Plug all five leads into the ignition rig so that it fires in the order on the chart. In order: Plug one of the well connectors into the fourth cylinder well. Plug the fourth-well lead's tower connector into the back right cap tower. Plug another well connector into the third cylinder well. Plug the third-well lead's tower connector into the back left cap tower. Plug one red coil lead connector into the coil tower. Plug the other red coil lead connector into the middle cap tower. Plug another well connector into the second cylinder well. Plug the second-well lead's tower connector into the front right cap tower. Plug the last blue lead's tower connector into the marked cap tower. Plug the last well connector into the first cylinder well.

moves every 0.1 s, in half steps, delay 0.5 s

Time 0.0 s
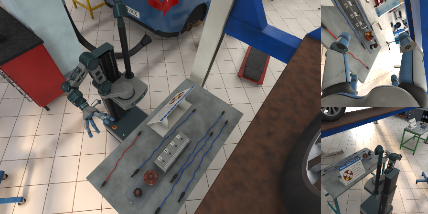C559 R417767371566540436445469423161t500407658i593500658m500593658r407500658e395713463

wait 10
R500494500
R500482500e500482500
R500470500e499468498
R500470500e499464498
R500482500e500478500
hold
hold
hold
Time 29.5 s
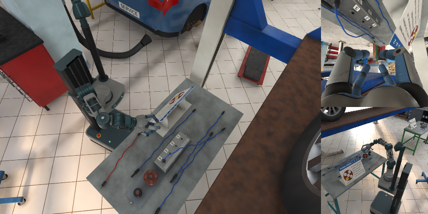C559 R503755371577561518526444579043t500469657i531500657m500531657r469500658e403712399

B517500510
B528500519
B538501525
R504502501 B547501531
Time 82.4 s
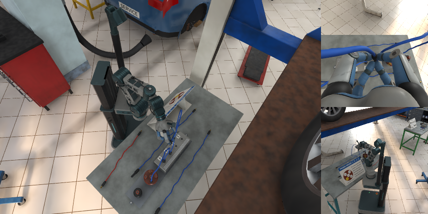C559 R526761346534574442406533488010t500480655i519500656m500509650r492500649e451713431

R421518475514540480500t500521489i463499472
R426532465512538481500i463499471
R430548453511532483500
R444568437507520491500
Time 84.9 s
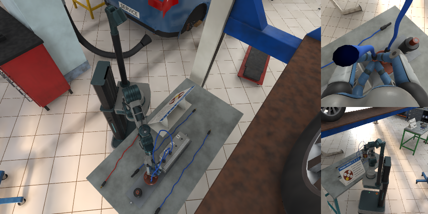C559 R505807307523577440420550533010t500480655i519500655m500509650r492500649e469709396

R500508500i463498471
R501510502i463498471
R503508501i463498471
R500506500i463498471
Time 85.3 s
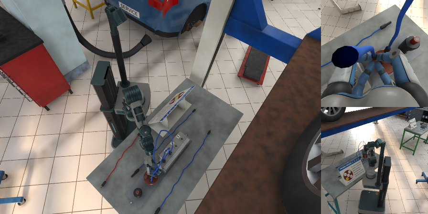C559 R505809307522577440419549533010t500480655i519500655m500509650r492500649e470709395

Ri463498472
Ri463498472
Ri463498472
Ri463498472
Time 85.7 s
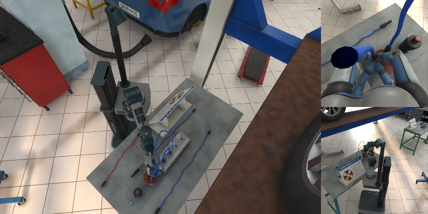C559 R505811307522577440419549533010t500480655i519500655m500509650r492500649e471710393

R500504500i463498472
R500508500i463498472
R500512500i463497472
R501516502i463497472
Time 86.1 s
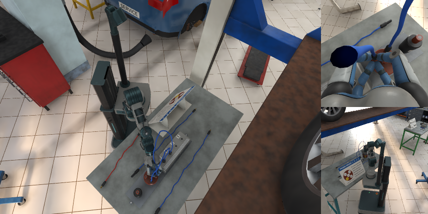C559 R505812307522577440419549533010t500480655i519500655m500509650r492500649e471710393

R500518500i463497471
R501518502i463497472
R501520502i463497472
R500520500i463497472
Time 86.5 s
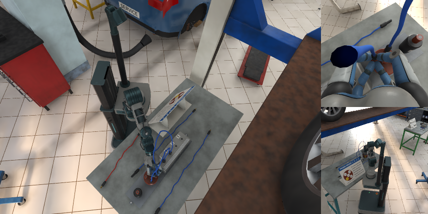C559 R505812307522577440419549533010t500480655i519500655m500509650r492500649e471710392

R501522502503500501500i463497472
R500520500i463497472
R501520502i463497472
R501520502t500523486i465500475
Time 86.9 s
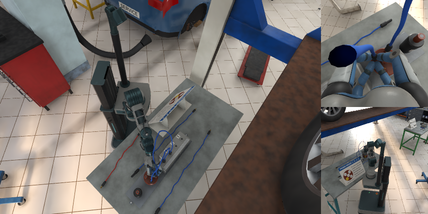C559 R505814307522576439419549532010t500480655i519500655m500509650r492500649e472711391

hold
hold
hold
hold
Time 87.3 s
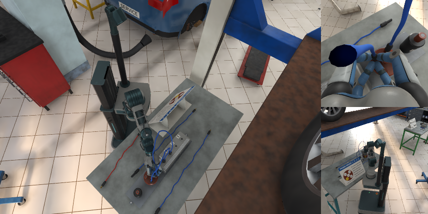C559 R505815307522575438419550532010t500480655i519500655m500509650r492500649e472711390

R501514502
R501506502
R501500502
R501496502
R501496502
hold
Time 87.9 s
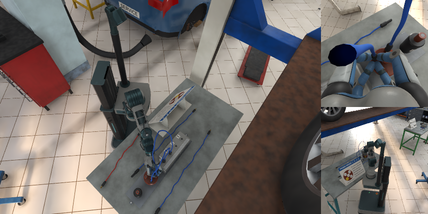C559 R505815307522575438419550532010t500480655i519500655m500509650r492500649e473711390

R500496500
hold
Rt500518490i472500482m500483488r517500488
R501498502t500506497i490500495m500494496r506500496
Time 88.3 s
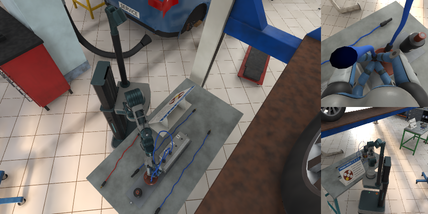C559 R505815307522577440419549533010t500480655i519500655m500509650r492500649e472711391

R501500502t500499500i501500500m500501500r499500500
Rt500497500i503500500m500503500r497500500
Rt500496500i504500500m500504500r496500500
R501498502t500492501i508500500m500512503r488500503
R498498505t500490502i509500501m500514505r485500505
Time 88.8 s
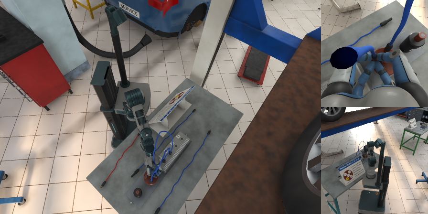C559 R505815307522577440419548533011t500480655i520500656m500509650r492500650e472711391

R494496508t500494502m500513505r486500506
R490496512t500499501i503500501m500511504r490500504
R486496515503496501500m500512505
R484496521507492502500m500513504r496500501
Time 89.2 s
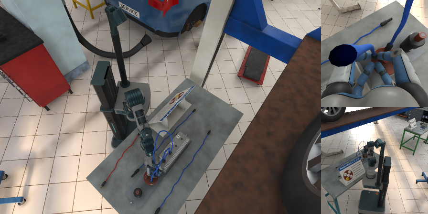C559 R505815307522577440419549533020t500475655i524500656m500514651r487500650e472711391

R476498523514494497500m500515505
R473502527519494493500m500515505
R469506526520496491500m500515505
R463510528518496491500m500514504
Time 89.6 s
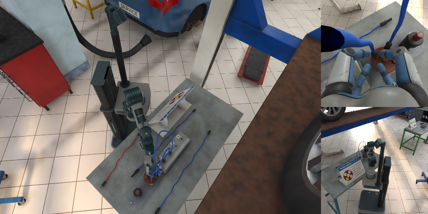C559 R504813309522577440419549532035t500468657i532500657m500523654r472500656e471710393

R457512528514496493500m500499499
R456514526511496496500m500494498
R471510515508498497500t500499500m500493498
R489504504504500499500
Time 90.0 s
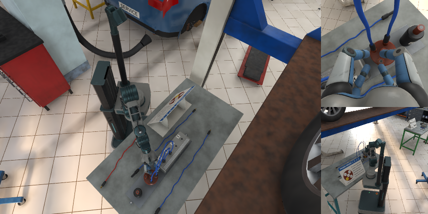C559 R500813315527581449419548533044t500469657i532500657m500532658r469500657e465709396

hold
R500500500
Rm500499500
hold
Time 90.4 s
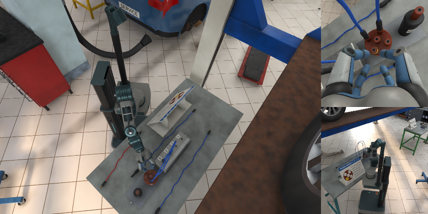C559 R492815320532585457420548536047t500469657i532500657m500535658r469500657e458709396

hold
hold
R491496503
R480490505497498503500
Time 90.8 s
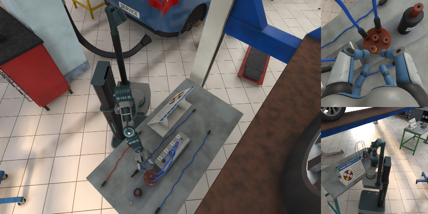C559 R491816320532585458420548536045t500468657i532500657m500532658r469500657e457709396

R473476501496494506500
R475460494495492510500e479494531
R473444489492488513500
R467434486489484517500
R462430482487482522500
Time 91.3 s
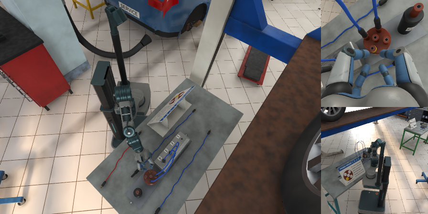C559 R491815321532585458420548536045t500468657i532500657m500532658r469500657e457709397

R458430477486478526500
R453442474486474533500
R448458474486470537500
R447470477486468539500
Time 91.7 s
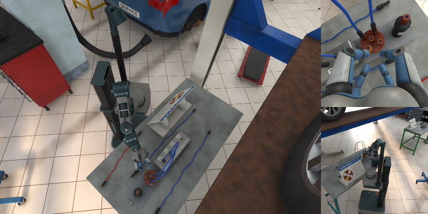C559 R485807320529585456415544529045t500468657i532500657m500532658r469500657e453707403

R447476477486468539500
R450482478487468541500
R450488478488468543500
R450492480490466544500
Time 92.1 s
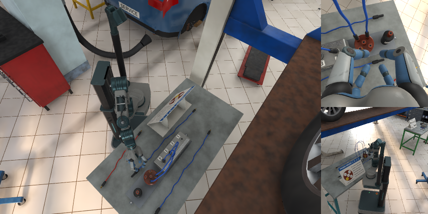C559 R475793315520585451405529510045t500468657i532500657m500532658r469500657e450707411

R448494480493466545500
R449498482495468544500
R452500483495468544500
R452502483497468546500e493502487
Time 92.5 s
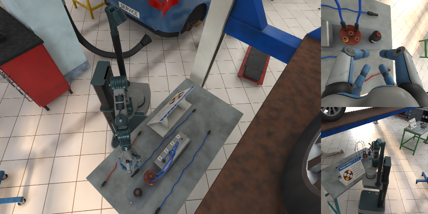C559 R464788310508584446401500485045t500468657i532500657m500532658r469500657e449707411

R452502485500468547500e493502486
R452504485502468546500
R454508485502468546500
R455512486504468545500
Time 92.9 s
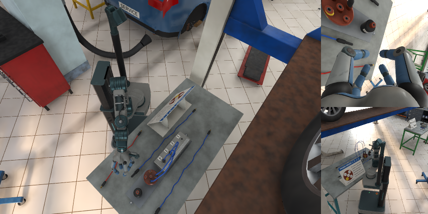C559 R453787306496581442413468462045t500468657i532500657m500532658r469500657e449707410

R453516487504468547500
R453520487506470547500
R455526488508470546500
R456536490510470545500
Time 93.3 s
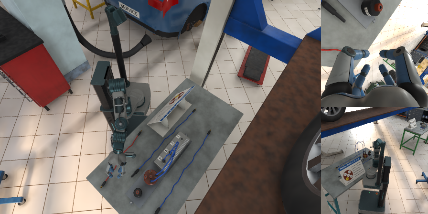C559 R442787302484577439440443444045t500468657i532500657m500532658r469500657e448707407

R456546490509472543500
R458562490508476540500
R462576490508478535500
R467584491507482531500
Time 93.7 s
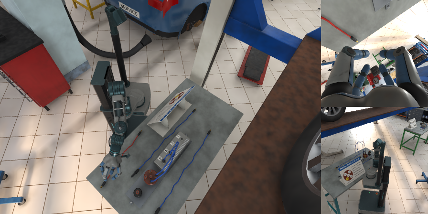C559 R432790299473572436477430432045t500468657i532500657m500532658r469500657e447708402

R470586494507484525500
R477578495505488520500
R484564497503492514500
R493550498
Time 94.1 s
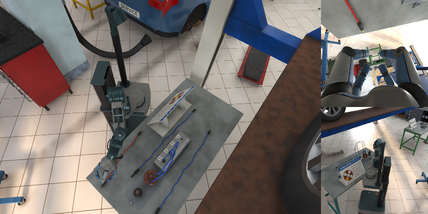C559 R422800296464566434513434426045t500468657i532500657m500532658r469500657e447711393

R498540501
R501522502500500500500
hold
hold
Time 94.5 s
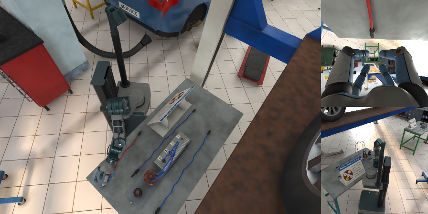C559 R415817295460562433535443426045t500468657i532500657m500532658r469500657e447719379

R500500500
R500502500
R501510497
R500518494502502499500
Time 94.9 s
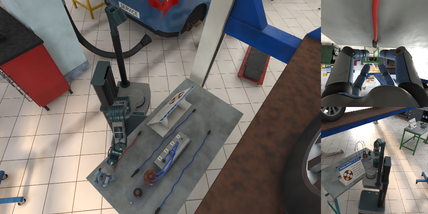C559 R414826294459561433538444426045t500468657i532500657m500532658r469500657e448724372

R501528496
R502532499
R500528500
R500522500
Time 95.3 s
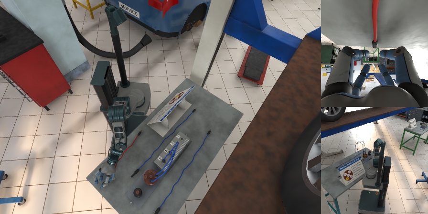C559 R414826294459561433538444426045t500468657i532500657m500532658r469500657e448725372

R498512501
R501506502
hold
Rt500499501
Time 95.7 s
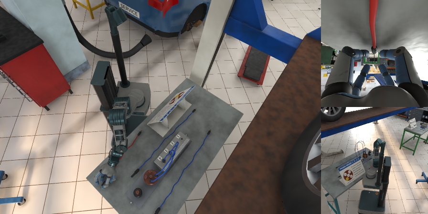C559 R415831294459562433537445425045t500468657i532500657m500532658r469500657e449728368

Rt500504501i496500501m500494500r505500501
R501506502t500510501i490500501m500488500r511500501
R500508500t500511500i489500500m500488499r512500500
R500508500t500504498i494500498m500492497r508500497e496508501
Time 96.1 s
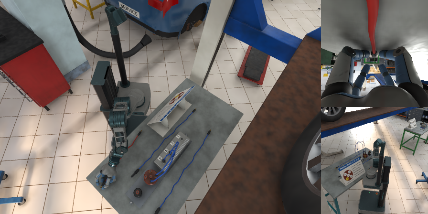C559 R415834293458562433537444426044t500469657i530500657m500532658r469500657e449730366

R500506500t500510495i484500492m500484492r516500492
R498508501t500516491i476500486m500478487r522500486
Rt500519489i471500482m500476484r524500484
R500506500t500521488i468500479m500479485r521500485
Rt500523486i465500476m500477483r523500483
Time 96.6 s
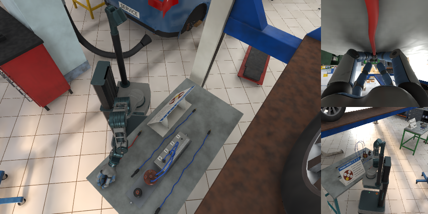C559 R415835294458562433537445425024t500478658i522500658m500521657r479500658e449731366

Rt500524486i464500474m500476482r524500482
hold
hold
R500490500
